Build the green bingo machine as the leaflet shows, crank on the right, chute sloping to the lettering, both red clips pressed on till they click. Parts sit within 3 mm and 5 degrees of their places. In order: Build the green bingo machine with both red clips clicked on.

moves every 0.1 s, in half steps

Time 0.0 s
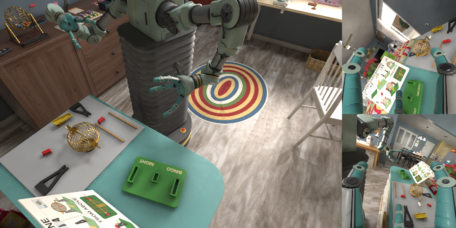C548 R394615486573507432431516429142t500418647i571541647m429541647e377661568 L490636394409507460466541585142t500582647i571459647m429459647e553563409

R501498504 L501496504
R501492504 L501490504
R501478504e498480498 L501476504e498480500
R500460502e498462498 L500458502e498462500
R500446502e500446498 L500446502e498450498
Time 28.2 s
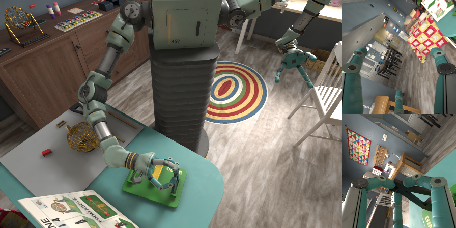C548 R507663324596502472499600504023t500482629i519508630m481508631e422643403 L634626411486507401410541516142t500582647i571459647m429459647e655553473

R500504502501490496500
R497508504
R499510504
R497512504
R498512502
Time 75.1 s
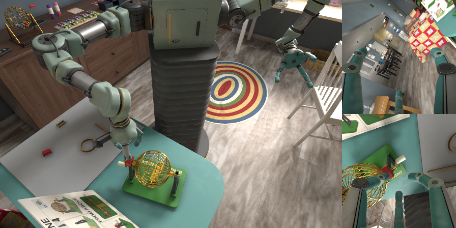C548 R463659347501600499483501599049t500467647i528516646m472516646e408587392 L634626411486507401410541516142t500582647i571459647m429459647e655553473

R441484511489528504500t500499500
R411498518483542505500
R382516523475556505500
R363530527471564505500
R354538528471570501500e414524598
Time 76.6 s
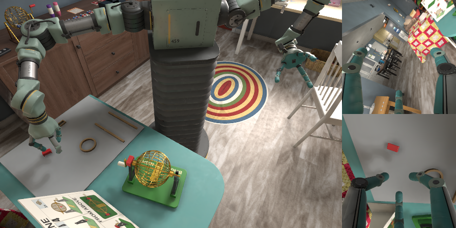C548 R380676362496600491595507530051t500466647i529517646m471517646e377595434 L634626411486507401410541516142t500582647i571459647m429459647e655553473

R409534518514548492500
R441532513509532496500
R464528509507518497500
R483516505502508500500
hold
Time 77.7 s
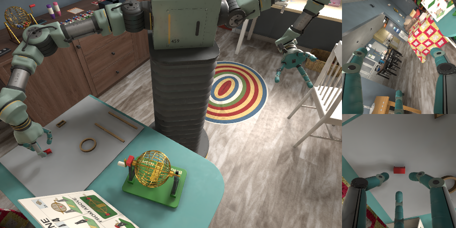C548 R367684365499600499600501506051t500466647i529517646m471517646e379598430 L634626411486507401410541516142t500582647i571459647m429459647e655553473

R502520500
R502532500
R502540502
R502542502502500500500
R502536502
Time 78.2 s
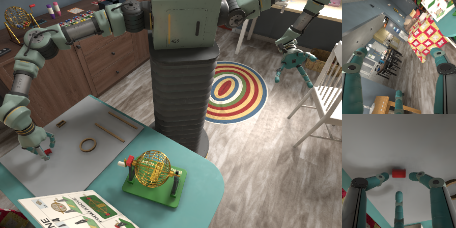C548 R367691365499600500600501506051t500466647i529517646m471517646e381600427 L634626411486507401410541516142t500582647i571459647m429459647e655553473

R500526502
R502516500
hold
hold
hold
hold
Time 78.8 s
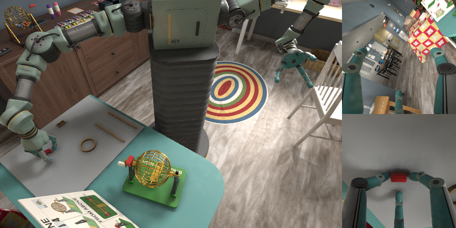C548 R367695365499600500600501506051t500466647i529517646m471517646e382603425 L634626411486507401410541516142t500582647i571459647m429459647e655553473

hold
hold
R502496502
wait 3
Rt500509500i493496500m507496500
Rt500502500i498499500m502499500
Rt500507498i491495498m508495498
Rt500505500i496498500m504497500
Rt500504500
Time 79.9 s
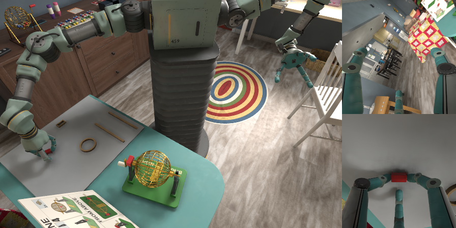C548 R367695365499600500600501506037t500473646i523514646m477513645e382602425 L634626411486507401410541516142t500582647i571459647m429459647e655553473

Rt500498501i502501501m502499501
Rt500502499i498498499m502499499
Rt500509497i490493496m509495496
Rt500515494i483490492m515491492
Rt500515494i482488491m515491492
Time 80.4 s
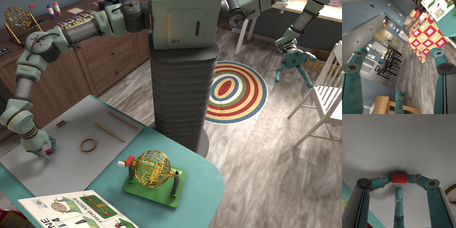C548 R367695365499600500600501506028t500476646i520515646m486508643e382602425 L634626411486507401410541516142t500582647i571459647m429459647e655553473

R502494502t500515494i484486491m511494495
R502488502i488483492m505497498
R500478502i490481493
R500468502i491481493
R500462502
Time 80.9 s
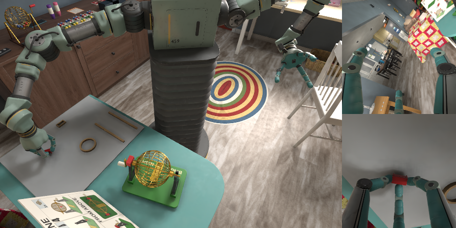C548 R367693365499600500600501506019t500476646i516517645m495503638e381601426 L634626411486507401410541516142t500582647i571459647m429459647e655553473

R502462502t500515494i491480492m500501500
R502468502
R502476502i491479492
R500484502
hold
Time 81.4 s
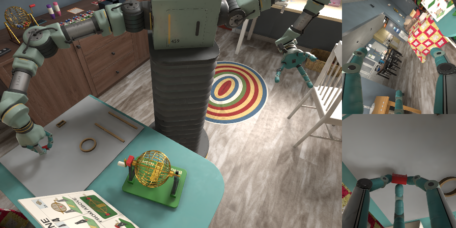C548 R368686365499600500600501506020t500476646i518515645m495503638e380599428 L634626411486507401410541516142t500582647i571459647m429459647e655553473

R500494502
hold
hold
Ri491480492m500499500
R506490501498500500500
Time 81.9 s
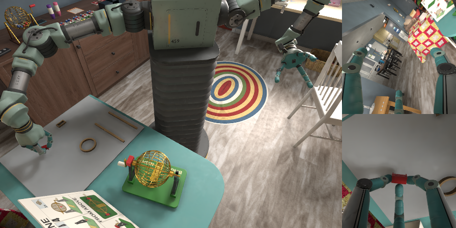C548 R367686365499600500600501506020t500475646i518515645m495503638e380599428 L634626411486507401410541516142t500582647i571459647m429459647e655553473

R514478501
R533462496496498501500
R557448490494496501500
R586440486489492502500
R612434480487490502500
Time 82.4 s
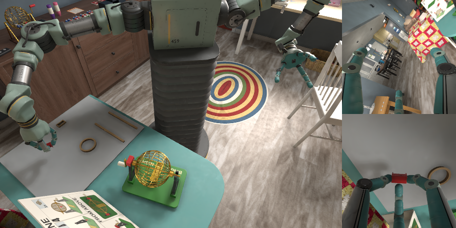C548 R378677362498600496600503509020t500476646i520514646m495503638e379596431 L634626411486507401410541516142t500582647i571459647m429459647e655553473

R628432479486488501500
R635432476485488503500
R639434477485488503500
R641438476485488503500
R641440476485486503500e524486448
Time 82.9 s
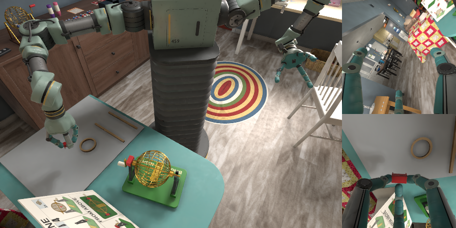C548 R407663356496599484598507517020t500476646i520514646m495503638e379593429 L634626411486507401410541516142t500582647i571459647m429459647e655553473

R641442474485486503500e533484435
R639444473487486504500e540480426
R639446473489486504500
R642448472493484503500
R642450470495482503500
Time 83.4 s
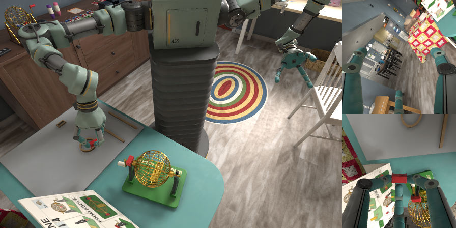C548 R437652349495597476595512527020t500476646i520514646m495503638e388589413 L634626411486507401410541516142t500582647i571459647m429459647e655553473

R643452466497482504500
R641454463501480504500
R642458461506478503500
R642462459509476504500e621464409
R642468458514476503500
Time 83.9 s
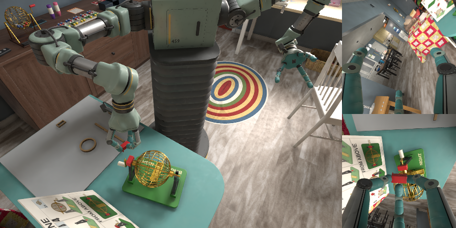C548 R468643340495597478589514542020t500476646i520514646m495503638e408584392 L634626411486507401410541516142t500582647i571459647m429459647e655553473

R641472453516474501500
R641482451520472500500
R640494449525470499500
R633518452525470499500
R618546457521474498500t499515494i490480492
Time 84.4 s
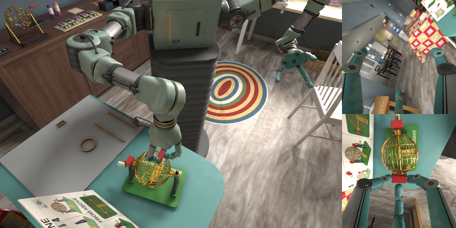C548 R499643328498600494578505562020t500476646i520514646m495503638e441580377 L634626411486507401410541516142t500582647i571459647m429459647e655553473

R589568468515480497500
R555578478509486498500
R527570489
R509556498t499515494i488483492m499501501
R500534502
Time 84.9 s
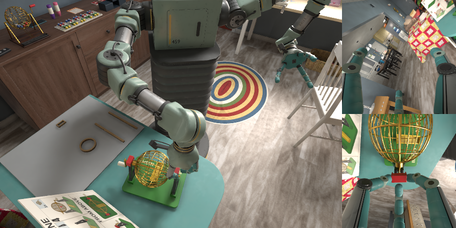C548 R509657324500600500573500568021t500475646i522512647m495503639e459590374 L634626411486507401410541516142t500582647i571459647m429459647e655553473

R498516502
hold
hold
Rt499514494
R497498504t499514494
R497500504502500500500t499514494
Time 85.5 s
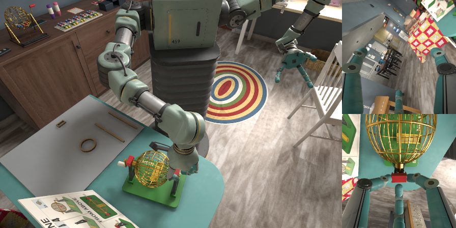C548 R509659324500600500573500568022t500475646i522512647m494503639e459591374 L634626411486507401410541516142t500582647i571459647m429459647e655553473

R495502503t499514494i487484491
R495506503
R495508503
R497508504
R497508504500502500500t499516493i485483490m501499499
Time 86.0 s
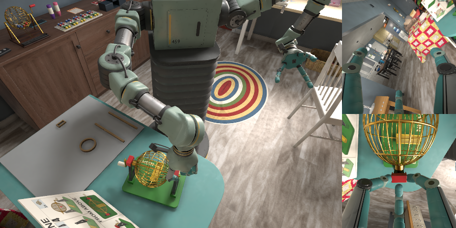C548 R509661324500600501573500568022t500475646i522512646m494503639e459592374 L634626411486507401410541516142t500582647i571459647m429459647e655553473

R497508504t499516493
R498510502
R498510502t499515494
R498510502t499515494
R497508504
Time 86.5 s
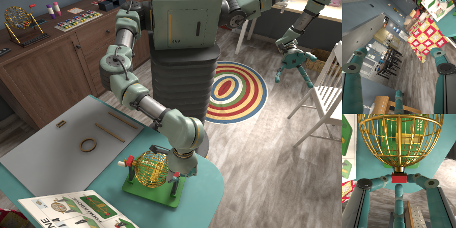C548 R509663324499600501574500568021t500476646i522513646m495503638e460594374 L634626411486507401410541516142t500582647i571459647m429459647e655553473

hold
hold
hold
hold
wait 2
R495498503
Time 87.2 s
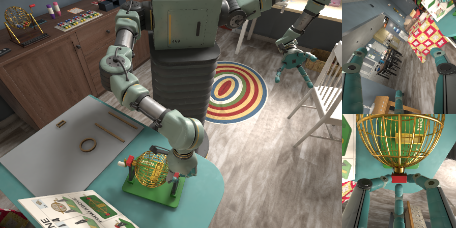C548 R509664324499600501574500568021t500476646i522513646m495503638e460594374 L634626411486507401410541516142t500582647i571459647m429459647e655553473

hold
hold
hold
Rt500512495i488487493
R497498504t500504499i496495498
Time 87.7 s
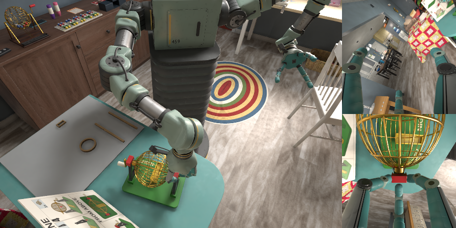C548 R509664324499600501574500568021t500476646i521513646m495503638e459594374 L634626411486507401410541516142t500582647i571459647m429459647e655553473

Rt500499500i501500500m499500500
R497494504t500498500i502500500m498501500
R498486502t500497500i503501500m497502501
R497478504t500496500i504501500m496503501
R499474504t500493500i507503500m485509505
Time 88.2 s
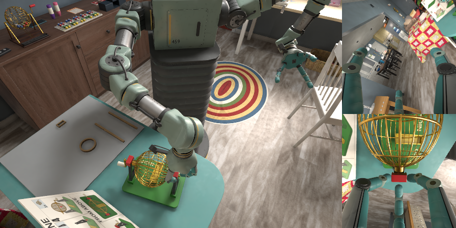C548 R509663324499600501574500568028t500471647i524515646m493504639e459593374 L634626411486507401410541516142t500582647i571459647m429459647e655553473

R500474508t500496500i504502500m483510506
R505478515i502501500m484509506
R507484526m490506504
R510492532
R512500533m497502501
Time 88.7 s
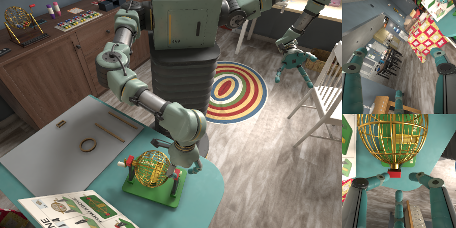C548 R510659328499600501574500568048t500467647i528517646m474515646e457591374 L634626411486507401410541516142t500582647i571459647m429459647e655553473

R509506526
R505512517
R500514508
R499516504
R497516504
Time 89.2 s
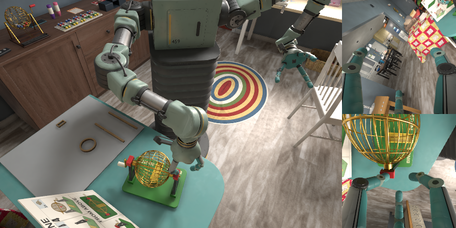C548 R512661331499600500574500568048t500468646i528517646m472516647e457592374 L634626411486507401410541516142t500582647i571459647m429459647e655553473

R497518504
R497518504
hold
R497510506
R497500506t500498502
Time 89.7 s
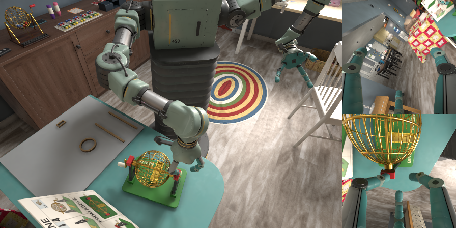C548 R512661330499600499574502568048t500469645i528517646m472516647e457592374 L634626411486507401410541516142t500582647i571459647m429459647e655553473

R497490506
R497484504t500498502
R497484504t500498501
Rt500500499
Rt500501499
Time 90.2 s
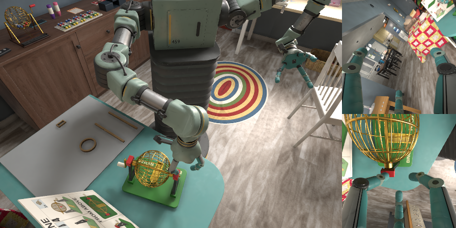C548 R512659331499600501574500568049t500466647i528517646m472516647e457591374 L634626411486507401410541516142t500582647i571459647m429459647e655553473

hold
hold
R495482503500498500500t500496500i504502500m496502500
R493466505498496500500t500487500i511506500m488507500
R481440513490490498500t500480500i518510500m482511500
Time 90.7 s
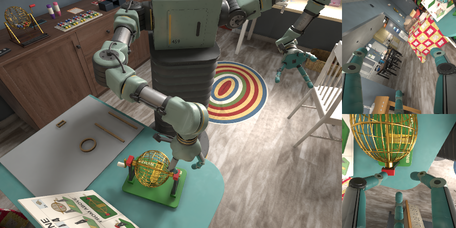C548 R511656331499600500573500569063t500460647i534520647m466520647e456590374 L634626411486507401410541516142t500582647i571459647m429459647e655553473

R467424522482484497500t500475500i522512500m477513500
R447414533470474496500t500474500i524514500m476514500
R431414544462464497500t500472500i524514500m476514500
R412426555455454502500t500479499i520511499m481511499
R401446563454448508500t500488499m488507499
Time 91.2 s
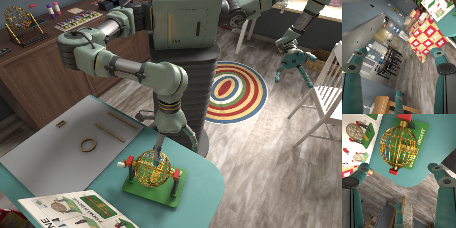C548 R501641337503598479558516580138t500422647i566538647m434538647e435579379 L634626411485507401410541516142t500582647i571459647m429459647e655553473

R400488555457450514500
R413528541464454518500t500498500i501501500
R440558515477468514500
R467566494488482510500
R487556483t500501500
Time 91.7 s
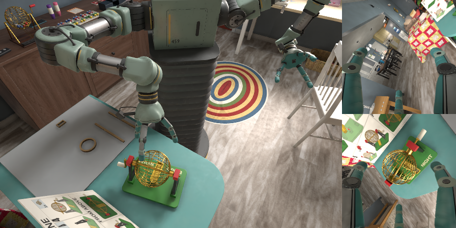C548 R484647343503590456529541586142t500417646i571541646m429541646e416580387 L634626411486507401410541516142t500582647i571459647m429459647e655553473

R495540485498498502500
R499520494
R498508500
hold
hold
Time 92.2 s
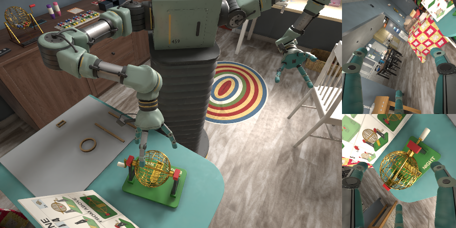C548 R484651342503590456528542586142t500418646i571541646m429541646e416584387 L634626411486507401410541516142t500582647i571459647m429459647e655553473

hold
hold
hold
hold
R498498502
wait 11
R498506498
R499514494
R501530486
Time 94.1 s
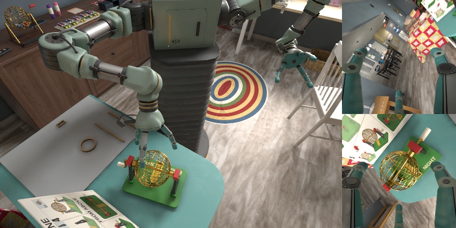C548 R484651341503590456528542586142t500418646i571541646m429541646e417584387 L634626411486507401410541516142t500582647i571459647m429459647e655553473

R499540482
R500552478
R499556475
R500552476
R500544480
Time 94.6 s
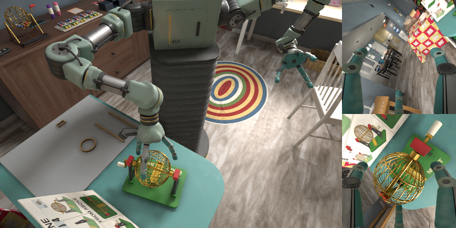C548 R485663336502590456528541586142t500418646i571541646m429541646e419592385 L634626411486507401410541516142t500582647i571459647m429459647e655553473

R501530486
R498522491
hold
hold
hold
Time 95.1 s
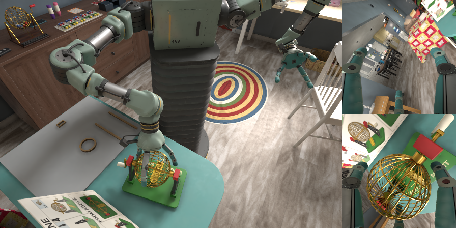C548 R485668333503590456528542586142t500418646i571541646m429541646e420595385 L634626411486507401410541516142t500582647i571459647m429459647e655553473

hold
Rt500509500i492496500m508495500
Rt500512500i489494500m511494500
Rt500511500i490494500m510494500
Rt500503500i500499500m501500500
Rt500503502i493496503m507496503
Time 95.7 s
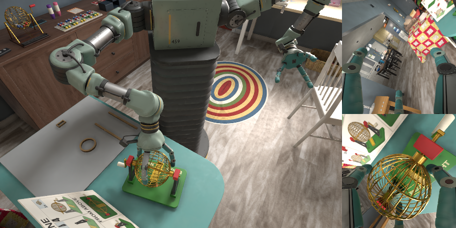C548 R485668333503590456528542586128t500428646i562536646m438536646e420595385 L634626411486507401410541516142t500582647i571459647m429459647e655553473

Rt500510503i483490504m517490504
R498498502t500516503i476486503m523486503
Rt500516502i478488502m522488502
R498498500502500498500
R498498500507500497500
R498498500511500496500i479488502
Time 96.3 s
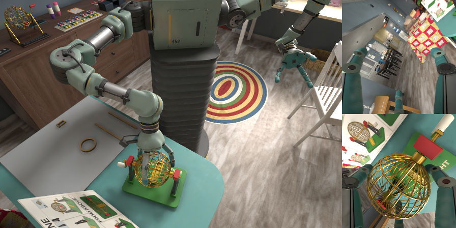C548 R485667333503590457529540587124t500429648i561535648m439535648e420595385 L634626411486507401410541516142t500582647i571459647m429459647e655553473

R498498500516500493500
R498498500518500493500
R498498502516500493500
R500498502511500496500
R500498502
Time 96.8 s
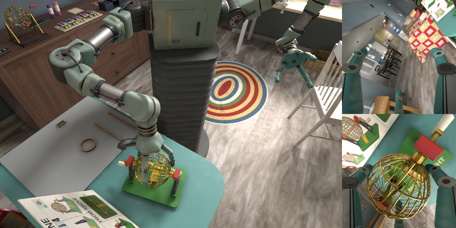C548 R485667333507594467530530591124t500429648i561534648m440535648e420595385 L634626411486507401410541516142t500582647i571459647m429459647e655553473

hold
R498498502500500498500
hold
Rt500516502m520488502
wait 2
Rt500512502i484492502m515491502
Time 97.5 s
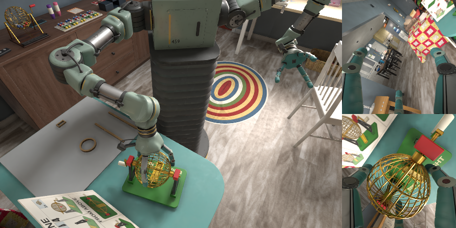C548 R485667333507595468530528591124t500429648i561534648m440535648e420595385 L634626411486507401410541516142t500582647i571459647m429459647e655553473

Rt500504501i495497501m505497501
Rt500499500i501500500m499500500
Rt500498500i502501500m498501500
Rt500497500i502502501m497502501
Rt500496500i503502501m497502501
Rt500495500i504503500m496502500
Rt500496499i503502499m497502499
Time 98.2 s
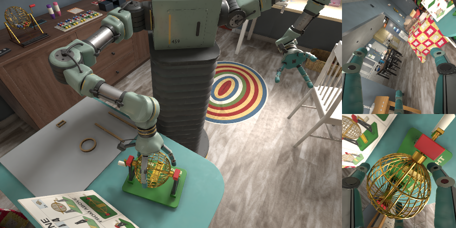C548 R485667333508594468530528591136t500423648i566537648m435538648e420595385 L634626411486507401410541516142t500582647i571459647m429459647e655553473

R497496504t500498499
R497490506i501501499m498501499
R497482507i501501499m499501499
R496468511
R495456515
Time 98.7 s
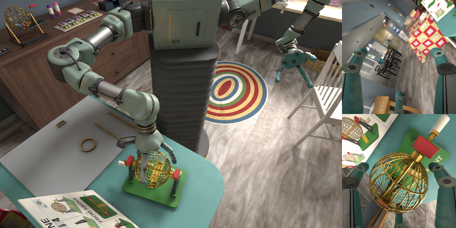C548 R485664334508594468531528591141t500421647i568539647m432539647e419594385 L634626411486507401410541516142t500582647i571459647m429459647e655553473

R494444519i500501500
R492440523
R494444521
R493452517
R495466513
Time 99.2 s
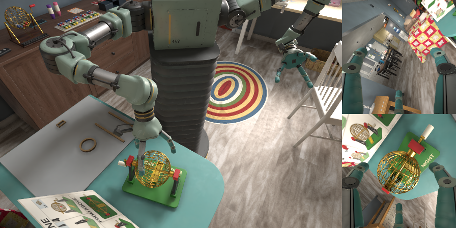C548 R484653338508594468530528591142t500421647i568540647m432539647e416587387 L634626411486507401410541516142t500582647i571459647m429459647e655553473

R496474509
hold
R497492504
hold
hold
R497482507
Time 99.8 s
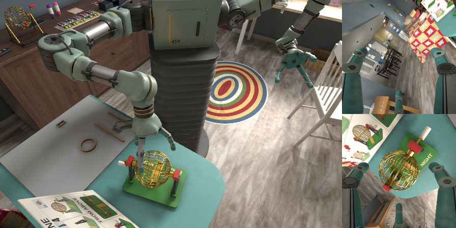C548 R484651339508594468530528591142t500421647i568540647m432539647e416586387 L634626411486507401410541516142t500582647i571459647m429459647e655553473

R495466513
R493440527
R491424539e487450514
R488408553
R487406561
